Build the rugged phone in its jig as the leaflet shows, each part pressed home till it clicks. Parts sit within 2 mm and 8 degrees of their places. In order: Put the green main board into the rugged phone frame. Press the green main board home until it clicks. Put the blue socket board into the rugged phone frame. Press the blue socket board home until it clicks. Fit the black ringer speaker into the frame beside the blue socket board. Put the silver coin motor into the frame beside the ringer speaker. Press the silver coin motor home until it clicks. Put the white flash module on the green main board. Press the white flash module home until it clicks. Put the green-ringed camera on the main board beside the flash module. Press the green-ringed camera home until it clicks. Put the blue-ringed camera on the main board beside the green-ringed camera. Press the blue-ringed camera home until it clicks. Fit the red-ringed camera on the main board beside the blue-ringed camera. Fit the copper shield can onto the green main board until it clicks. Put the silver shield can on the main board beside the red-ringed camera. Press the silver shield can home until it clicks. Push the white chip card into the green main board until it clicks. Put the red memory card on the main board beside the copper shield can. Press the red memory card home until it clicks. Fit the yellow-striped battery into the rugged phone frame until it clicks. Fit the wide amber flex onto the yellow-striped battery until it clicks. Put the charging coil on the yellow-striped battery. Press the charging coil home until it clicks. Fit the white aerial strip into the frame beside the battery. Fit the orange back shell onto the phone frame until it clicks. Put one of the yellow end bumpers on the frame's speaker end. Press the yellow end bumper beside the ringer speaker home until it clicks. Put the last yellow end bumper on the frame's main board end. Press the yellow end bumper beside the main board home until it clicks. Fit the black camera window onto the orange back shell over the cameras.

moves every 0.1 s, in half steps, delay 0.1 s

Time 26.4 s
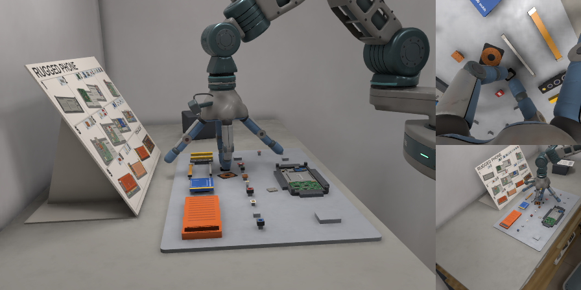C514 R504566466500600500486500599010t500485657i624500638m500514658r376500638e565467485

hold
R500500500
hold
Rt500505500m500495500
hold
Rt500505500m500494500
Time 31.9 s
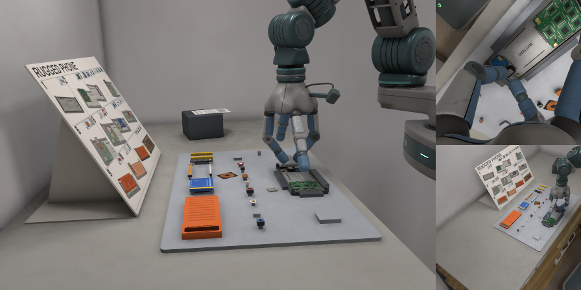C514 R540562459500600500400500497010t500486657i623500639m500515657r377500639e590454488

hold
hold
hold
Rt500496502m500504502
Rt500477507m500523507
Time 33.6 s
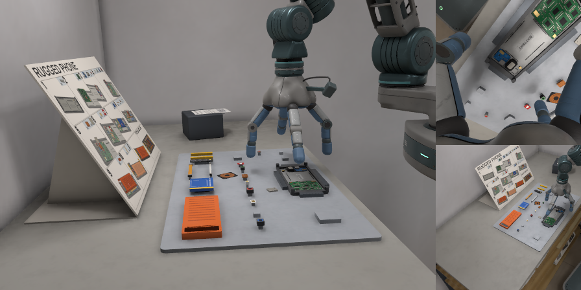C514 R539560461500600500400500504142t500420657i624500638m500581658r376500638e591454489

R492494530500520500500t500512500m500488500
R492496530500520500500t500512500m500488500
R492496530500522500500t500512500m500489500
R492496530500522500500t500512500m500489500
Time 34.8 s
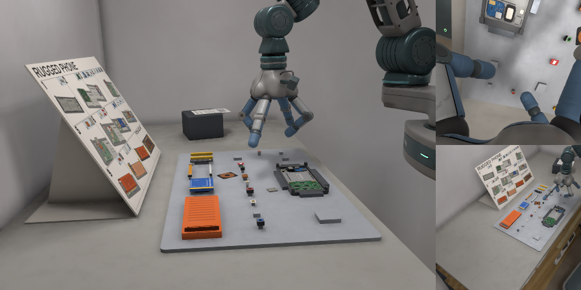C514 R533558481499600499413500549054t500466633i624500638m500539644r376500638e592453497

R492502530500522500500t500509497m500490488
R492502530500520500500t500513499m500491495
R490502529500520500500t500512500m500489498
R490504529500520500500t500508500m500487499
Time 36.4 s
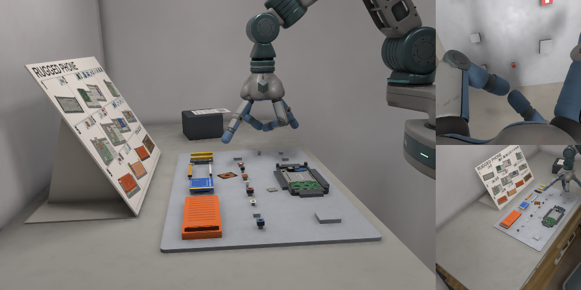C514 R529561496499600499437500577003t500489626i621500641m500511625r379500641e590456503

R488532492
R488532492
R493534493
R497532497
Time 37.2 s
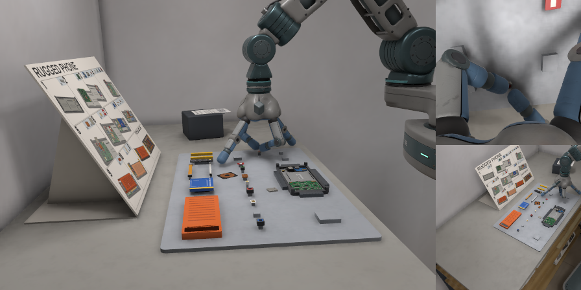C514 R526573494499600499437500577006t500487628i624500639m500512627r376500639e582460502

hold
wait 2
Rt500505500m500495500
hold
Rt500505500m500495500
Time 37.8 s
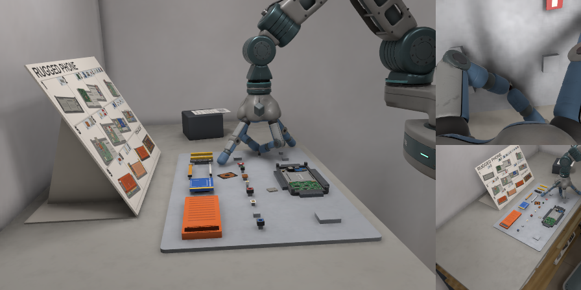C514 R527573494499600499437500577002t500490628i624500639m500510628r376500639e581461502

Rt500501498m500499498
Rt500502497i499500501m500496495r501500501
Rt500503496i495500505m500494493r505500505
Ri493500506r507500506
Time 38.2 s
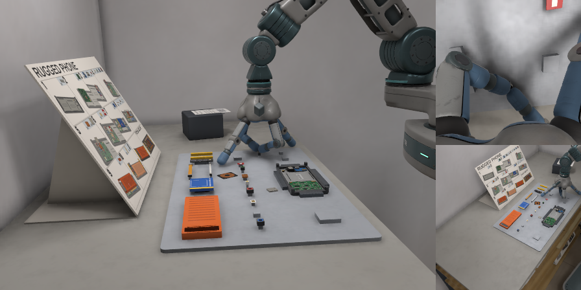C514 R527573494499600499437500577001t500490628i623500639m500510628r377500639e581461502

Ri493500506r507500506
Ri493500506r507500506
Ri493500505r507500505
Ri492500506r508500506
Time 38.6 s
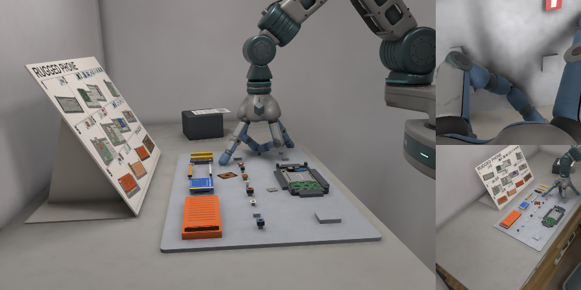C514 R526573494498600499437500577001t500490628i618500643m500510628r383500644e582461502

Ri504500496r496500497
Rr495500496
Ri505500496
Ri499500501r496500497
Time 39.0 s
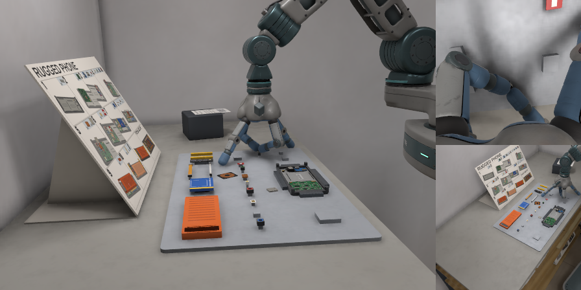C514 R527573494499600499437500577001t500490628i621500641m500510628r381500642e582461502

Ri498500502r496500497
Ri500500501
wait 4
R500492500
R500484500
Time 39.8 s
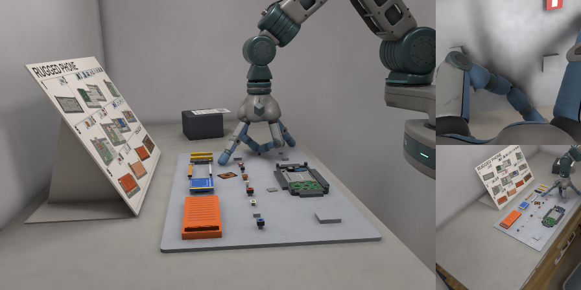C514 R527573494499600499437500577001t500490628i622500640m500510628r377500639e581461502

R500478500
R500474500
R500470500
R501468496
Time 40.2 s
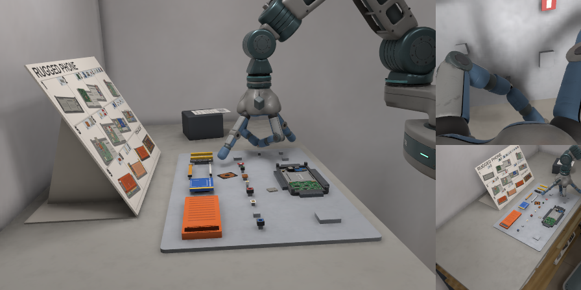C514 R527569494499600499437500577001t500490628i622500640m500510628r377500639e584459502

R506472481500510500500
R512478460500522500500
R520484427501540499500
R526488398501554499500
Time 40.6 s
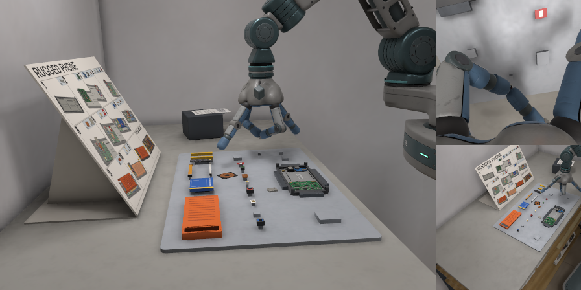C514 R528563490498600499443500582001t500490628i622500640m500510628r377500639e587456500

R531496383501562499500e504500453
R533504387500562497500
R525510415500548497500
R515514444499530499500
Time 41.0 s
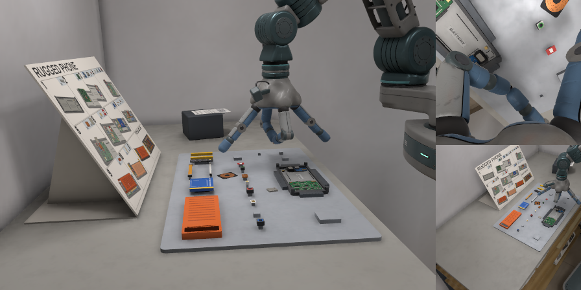C514 R534562467499600500482500598001t500490628i622500640m500510628r377500639e588455491

R507510474499516499500
R504502493
hold
hold
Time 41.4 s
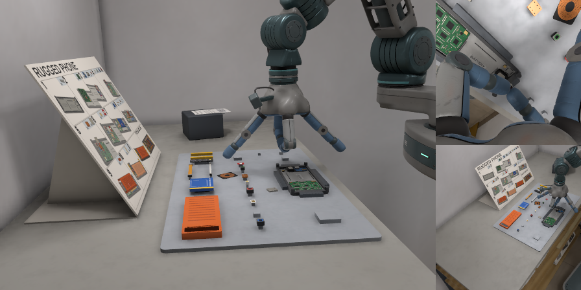C514 R536564459500600500497500600001t500490628i622500640m500510628r377500639e587455487

Ri502500498r498500498
hold
hold
Ri502500498r498500498
hold
hold
Ri502500498r498500498
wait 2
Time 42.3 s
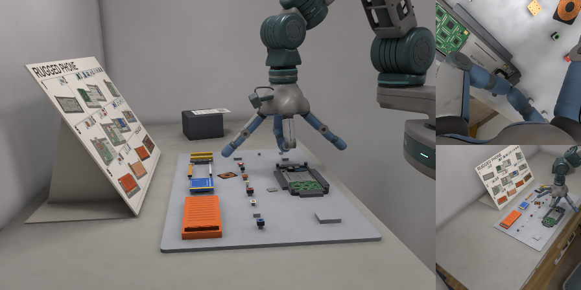C514 R536564460500600500497500600001t500490628i625500637m500510628r373500636e587455487

R500512500500508503500
R500522500500518503500
R500526500499526504500
R500526500500528506500
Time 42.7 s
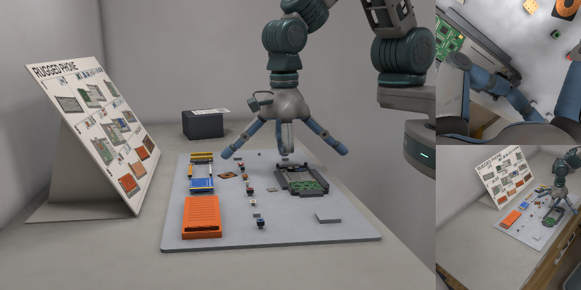C514 R536567460499600500506500600001t500490628i626500637m500510628r373500635e586456487

R500524500500520503500
R501524499
R500520500
R500514500
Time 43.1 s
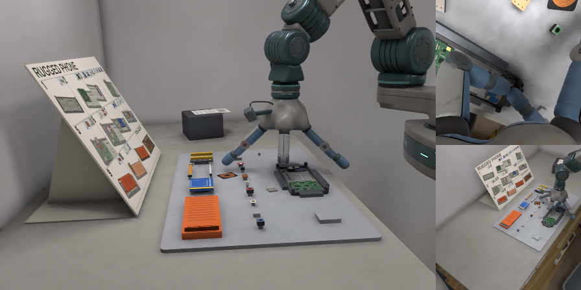C514 R536572460497600500517500598001t500490628i626500637m500510628r373500635e584457485

R500510500
R500508500
hold
hold
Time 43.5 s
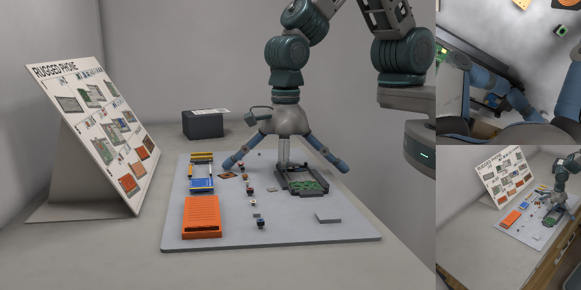C514 R536574460497600500517500599001t500490628i626500637m500510628r373500635e583458485

Rt500503498i501500499m500496496r499500499
Rt500501499m500498499
Rt500499500i500500501m500501500r500500501
Rt500496500m500504500
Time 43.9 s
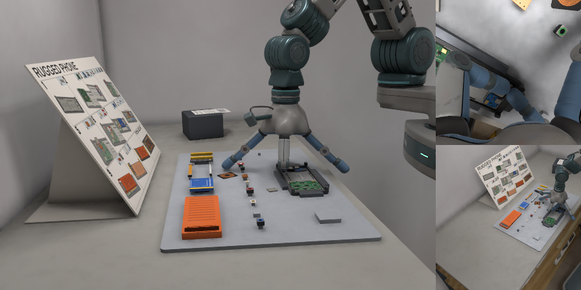C514 R536574460497600500517500599001t500490628i626500636m500510628r372500634e583458485

hold
hold
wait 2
R500498500
R500492500
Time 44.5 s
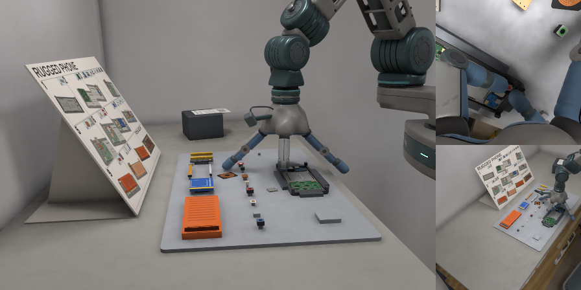C514 R536574460497600500517500599009t500486628i625500637m500514627r373500635e583458485

R501488501501500501500r501500501
R501490508508500499500t500500499i499500501r502500502
R501494517514500499500
R501498517514502499500r502500502
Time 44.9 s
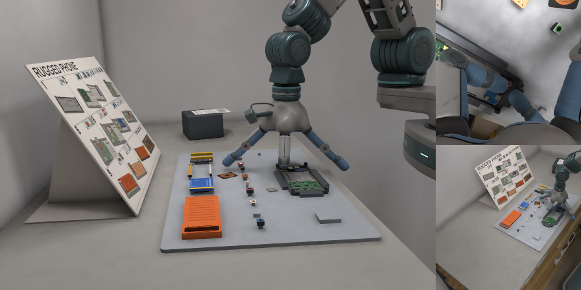C514 R536572460497600503517498599009t500486628i625500637m500514628r374500636e584458484

R502502513511500499500
R501508508507500498500
R500510503
R499510501
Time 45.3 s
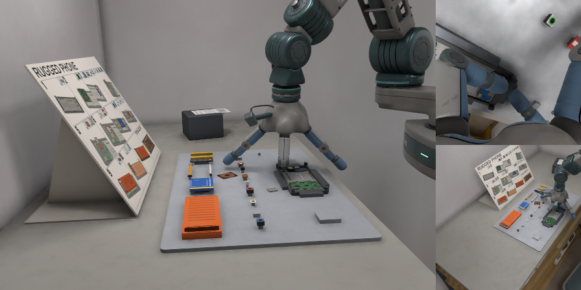C514 R537573463498599510517490598009t500486627i625500638m500514628r375500637e583458482

R500510500
R500510500
R501512501t500500502
R501514501t500499503
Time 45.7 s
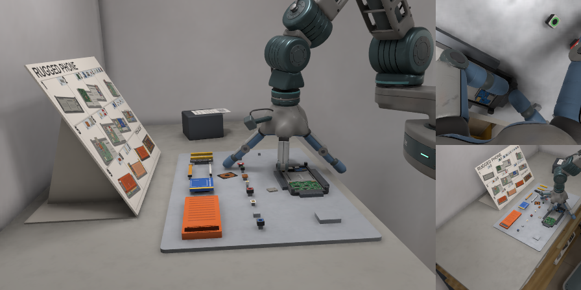C514 R536574463498599511517490598008t500487626i625500638m500514628r375500638e582459482

R500516503m500500501
Rt500497505
R502514504i501500499
Rt500496506
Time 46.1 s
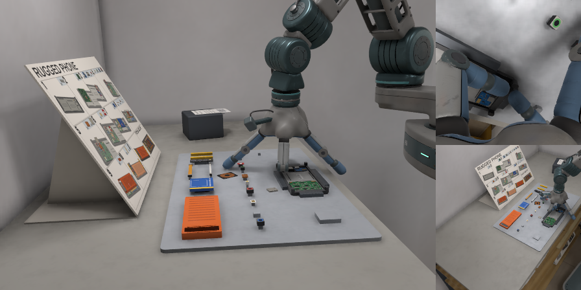C514 R536575463498599510517490598006t500488624i625500638m500513626r375500638e582459481

Rt500496507i499500500m500500503
Ri499500501m500501503
Rt500495508m500501504
R502512504t500496505m500501502
R502502504t500499502i498500502m500499500r502500501
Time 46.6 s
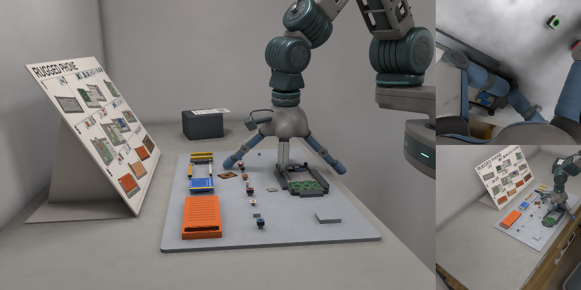C514 R536574463498599510517491598006t500488625i624500638m500513626r375500638e582459482

R502490504t500501500i495500504m500497498r505500504
R500482503t500502499i493500506m500496497r507500506
R500478500t500503498i493500506m500496497r507500505
R501472499t500499502i504500496m500501502r496500497
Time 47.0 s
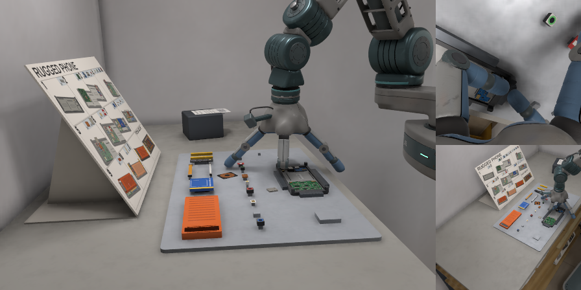C514 R536572464498599511518490598003t500489626i620500641m500511625r380500641e583458482

R499466499i506500495
R500460500r494500495
R499460499500498500500
R495470493500488500500
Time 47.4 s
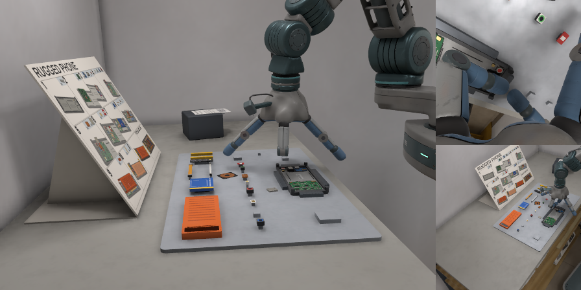C514 R536565464498599511518490598004t500488627i623500639m500511627r376500639e586455484

R489482488500474500500
R477488477499454499500
R471488469496436499500
R467490462496426496500
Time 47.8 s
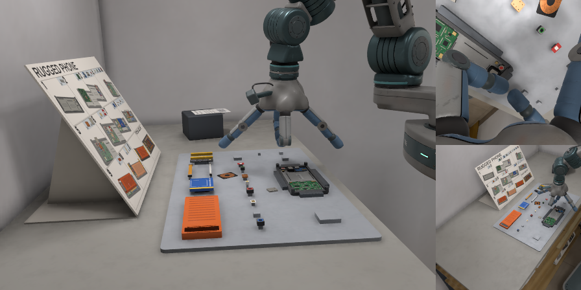C514 R534560461496599509498491600005t500488628i624500638m500512627r376500638e587454484

R465492461496422496500e480514490
R465496461497422497500
R467498462497422497500
R464500460497422495500
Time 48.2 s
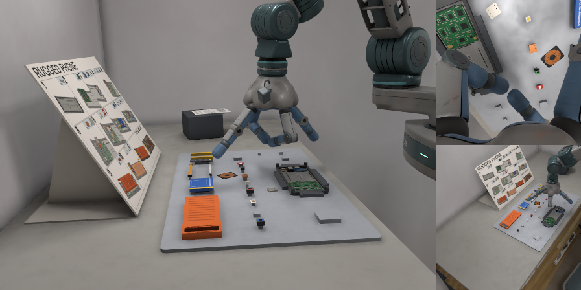C514 R527559453495600504444494583005t500488628i624500638m500512627r376500638e583456482

R462502461497422495500
R465504464498424496500
R468506464500428497500
R474508472500446497500
